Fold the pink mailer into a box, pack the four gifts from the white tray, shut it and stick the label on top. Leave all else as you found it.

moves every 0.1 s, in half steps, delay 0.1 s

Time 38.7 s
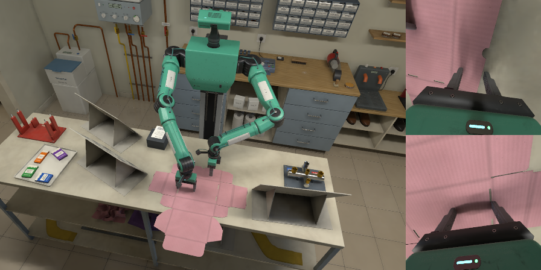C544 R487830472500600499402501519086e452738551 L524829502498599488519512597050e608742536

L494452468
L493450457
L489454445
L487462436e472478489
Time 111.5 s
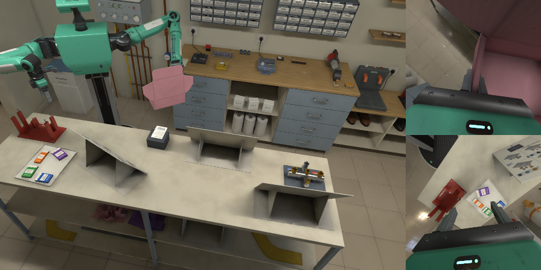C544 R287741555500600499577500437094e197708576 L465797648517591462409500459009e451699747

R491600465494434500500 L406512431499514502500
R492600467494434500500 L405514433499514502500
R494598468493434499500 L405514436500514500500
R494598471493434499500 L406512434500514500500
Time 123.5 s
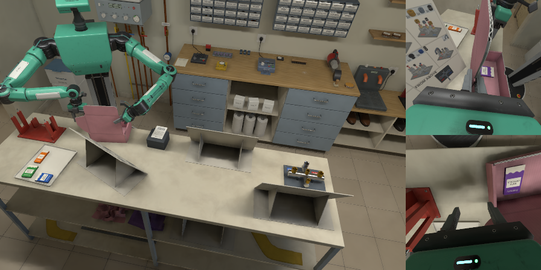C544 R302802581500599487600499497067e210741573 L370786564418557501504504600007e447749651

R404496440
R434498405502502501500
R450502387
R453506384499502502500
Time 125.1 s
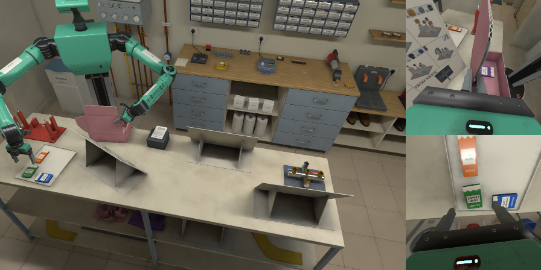C544 R254810496499599489600500493091e200736577 L370786564418557501504504600007e447749651

hold
hold
hold
hold
R502500501
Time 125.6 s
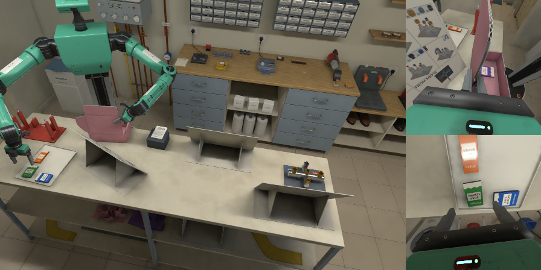C544 R254810495499599488600500493091e201736576 L370786564418557501504504600007e447749651

R502502501
hold
hold
hold
R504528498500502500482
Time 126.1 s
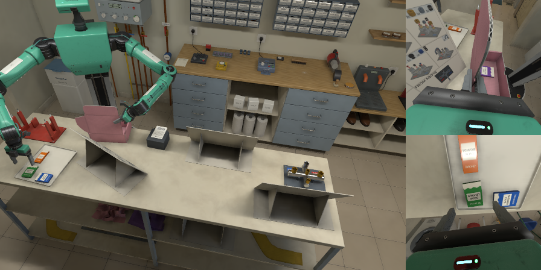C544 R254810495499599488600500493091e201737576 L370786564418557501504504600007e447749651

R507560495500504500500
R505570497500504500500
R501558498 L499510502
R500546500
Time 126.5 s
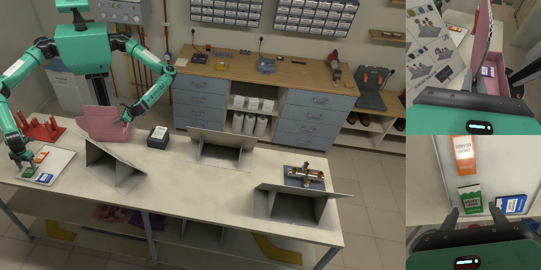C544 R255823494499599488600500490073e206743575 L370786564418557501504504600007e447749651

R500536503
R500518503
R499504502
hold
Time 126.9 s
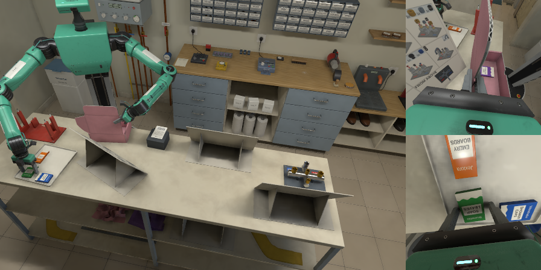C544 R255828494499599488600500490073e207745575 L370786564418557501504504600007e447749651

R500498503500500500473
hold
hold
hold
hold
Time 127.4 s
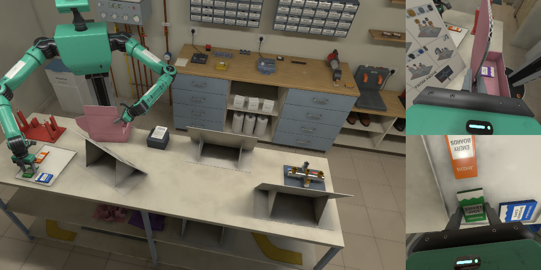C544 R256828494499599488600500490053e207745575 L370786564418557501504504600007e447749651

hold
R500496500
R500488500500500500490
R500474500
R499452502
R500440503
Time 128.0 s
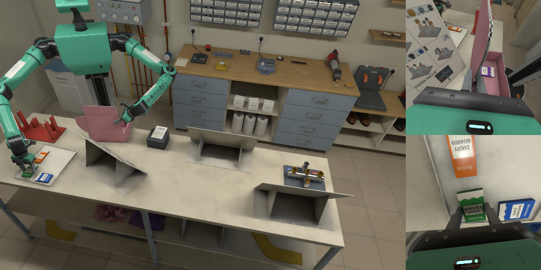C544 R256825494499599488600500490053e205742575 L370786564418557501504504600007e447749651

R502458501
hold
hold
hold
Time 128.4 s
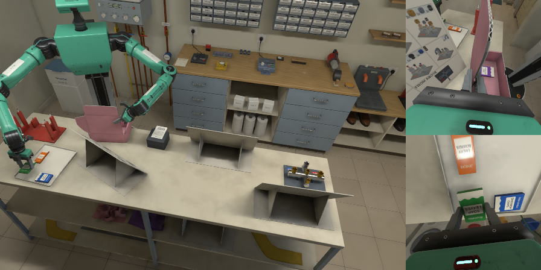C544 R256818494499599488600500490053e204740575 L370786564418557501504504600007e447749651

hold
hold
R497496503
hold
hold
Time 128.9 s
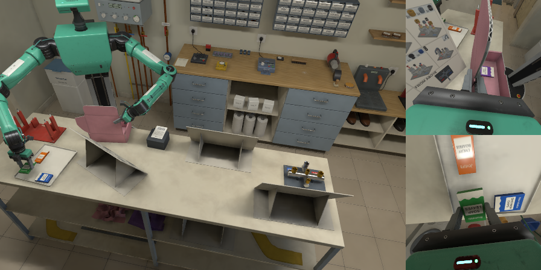C544 R255818494499599488600500490053e204740575 L370786564418557501504504600007e447749651

hold
R508466515
R518436534
R534440567500498500500
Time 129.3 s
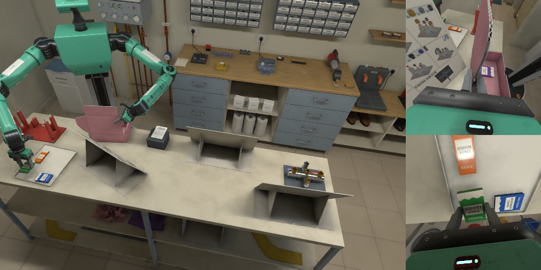C544 R256813496499599488600500490053e201737576 L370786564418557501504504600007e447749651

R549466599500496500500e466482515
R557482614e471490515
R557486617e480494511
R560486616501498498500
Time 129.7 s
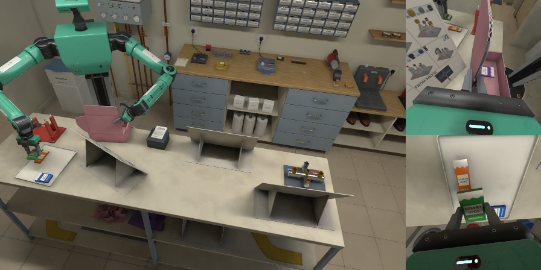C544 R265806514499599487600500492053e194734579 L370786564418557501504504600007e447749651

R560486616501496498500
R560488619
R559488618502498501500
R559488618500496500500
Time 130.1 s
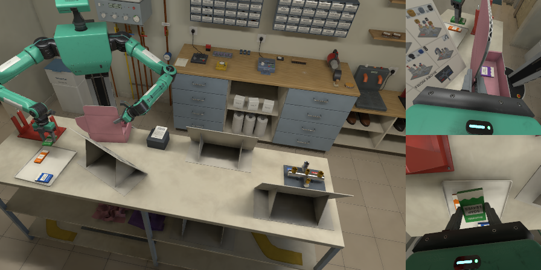C544 R277804539500599487600500494053e191734581 L370786564418557501504504600007e447749651

R555490620
R547494623503498500500
R542498622503498500500
R563502608e559524472
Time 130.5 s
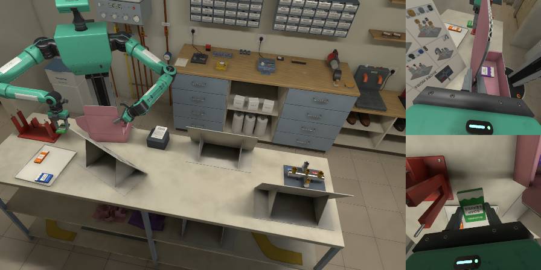C544 R288801568499599488600500496053e197738579 L370786564418557501504504600007e447749651

R587506586e592526458
R610504556
R623502530
R630502510
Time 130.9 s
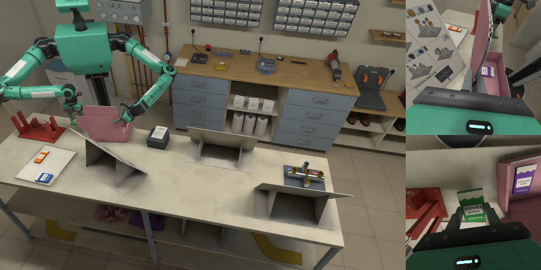C544 R304802584499599488600500497053e213742572 L370786564418557501504504600007e447749650

R629500498500498497500
R628498493
R627498489
R628498487
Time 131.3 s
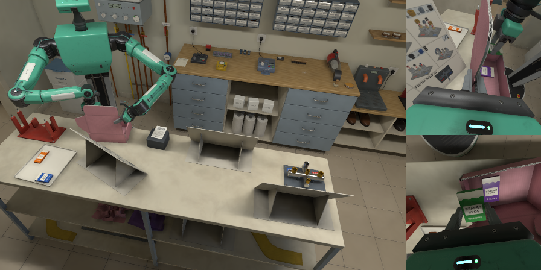C544 R335803585499599488600500497053e249746568 L369786564418557501504504600007e447749650

R625504487
R610530487498500499500
R588560487
R549584490
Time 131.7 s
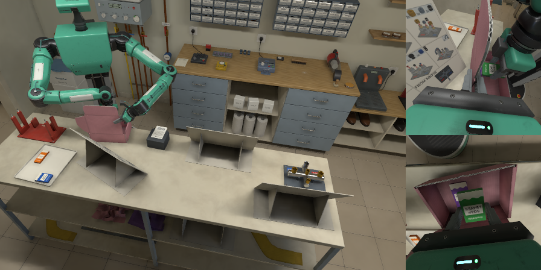C544 R361807583499599488600501497053e272748572 L370786564418557501504504600007e447749650

R514594491
R497584492e500546518
R494562495
R496532499
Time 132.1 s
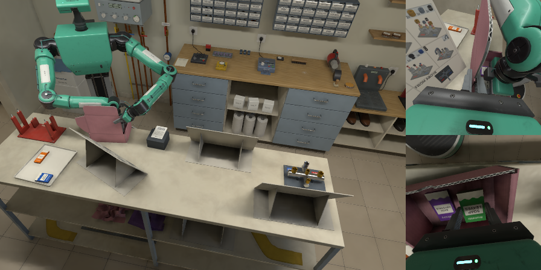C544 R366825582500599488600500497053e274756576 L370786564418557501504504600007e447749650

R496510499500500500510
hold
hold
hold
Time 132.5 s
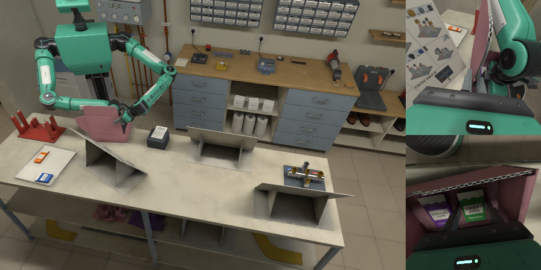C544 R365828581500599488600500497063e274757577 L370786564418557501504504600007e447749651

R499492502
R499462502
R500430503
R499414504
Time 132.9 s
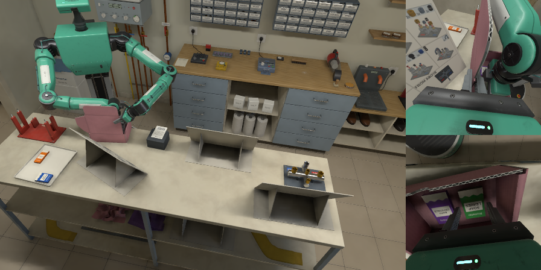C544 R365823581500599488600500497063e274756576 L370786564418557501504504600007e447749650

R490414505
R454424510
R415438516e423478475
R386464515e398494480
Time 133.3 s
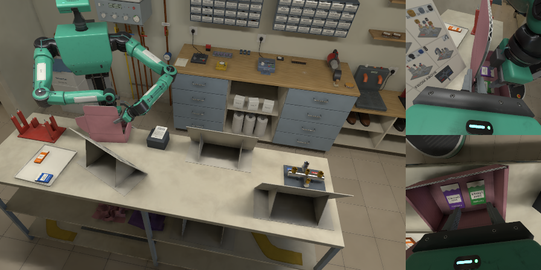C544 R356804584500599488600500497063e265746570 L370786564417556501504504600007e447749650

R375486513
R370498512
R373500511
R372500510
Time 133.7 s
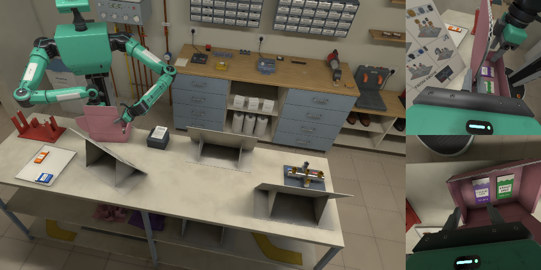C544 R333802585500599488600500497063e246746568 L370786564417556501504504600007e447749651

R370500506
R371500499
R374500486500500500540
R384498460500500500540
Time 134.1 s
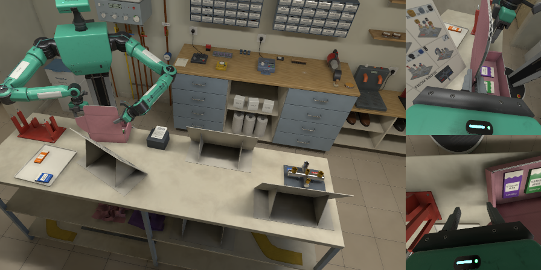C544 R303802584501599488600499497073e211742573 L369786564417556501504504600007e447749651

R399496433500502503537
R430496407500504503500
R459498389502506501500
R473502378500506500500
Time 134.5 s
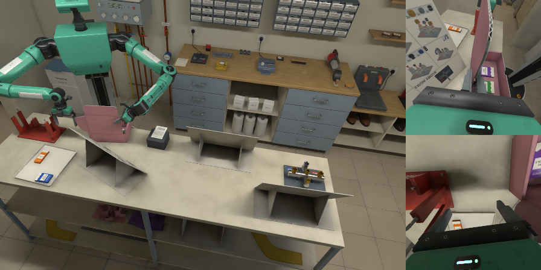C544 R288802564500599488600500495110e196736579 L369786564417556501504504600007e447749651

R476506378500506500500
R476508378499506502500
R479508378499506502500
R482510378
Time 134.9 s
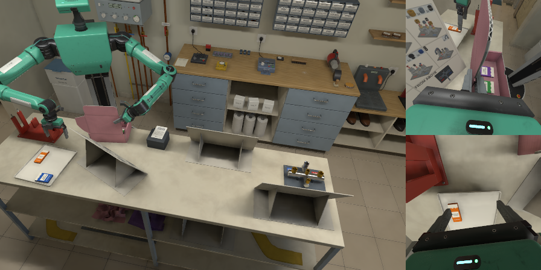C544 R283803537499599489600500490110e198735577 L369786564417556501504504600007e447749651

R483512379498504499500
R485512378498506499500
R487514378499506502500
R490516377499506502500
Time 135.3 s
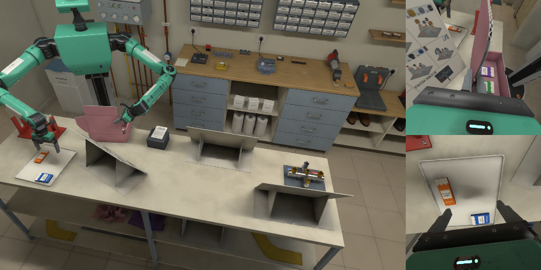C544 R281806511499599489599500487110e208736573 L369786564417556501504504600007e447749651

R492516381497506500500
R493514390497506500500
R494512407
R498508445
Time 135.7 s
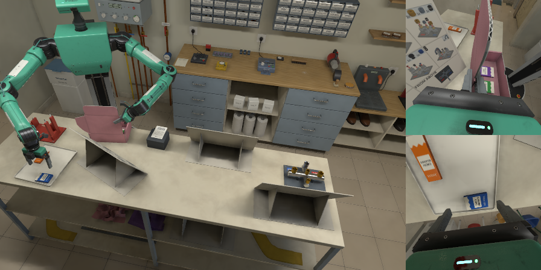C544 R279810487498599489599500483110e226738568 L369786564417556501504504600007e447749651

hold
hold
hold
R501530498500500500487
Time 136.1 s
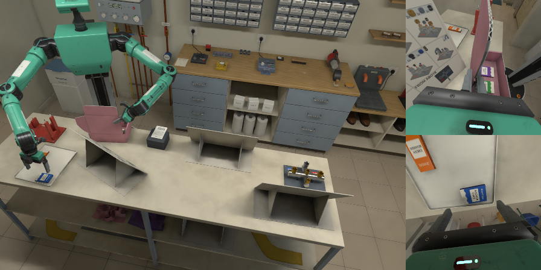C544 R279810484498599488599500483110e228738567 L369786564417556501504504600007e447749651

R504562495
R505570497
R503558500
R499546502
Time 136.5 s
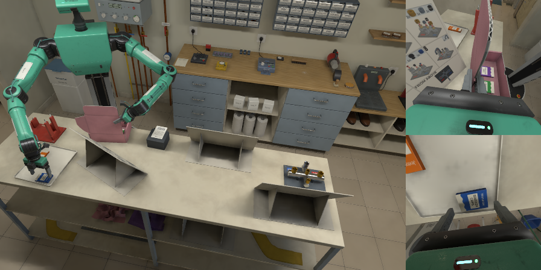C544 R280822483498599489599500483097e234743568 L369786564417556501504504600007e447749651

R497534503
R500518503
hold
hold
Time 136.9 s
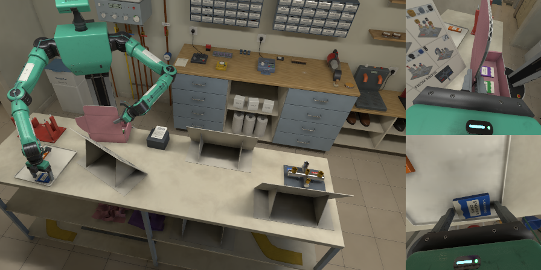C544 R280828483498599488599500483097e237747568 L369786564417556501504504600007e447749651

R499498502500500500474
hold
hold
hold
